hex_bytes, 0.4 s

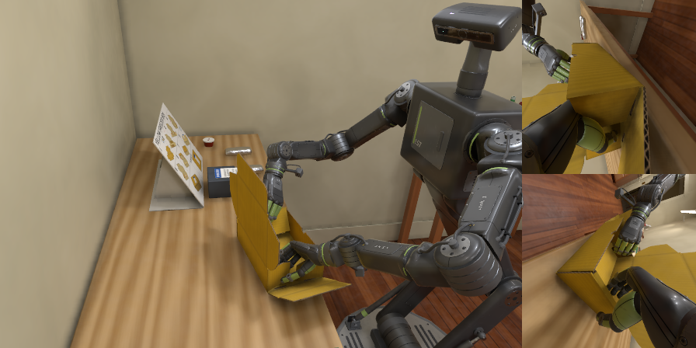R 17 700 1027, -52 83 -18, 33 1 -94, 41, tips 15 18 125, 21 75 126, 4 74 126, -12 74 121, -27 76 109. L 77 741 809, -73 64 -24, 31 0 -95, 0, tips 16 -32 124, 21 -50 125, 4 -46 125, -12 -47 121, -28 -51 109. Base. Camera 1565, 1 47 88, 100 -2 0

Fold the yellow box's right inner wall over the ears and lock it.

7047FE5AB7F0B7F80796480180C801800800800800800800800800800800800800800800800800800800FFF800800800800800800800800800800800800800800800800800800
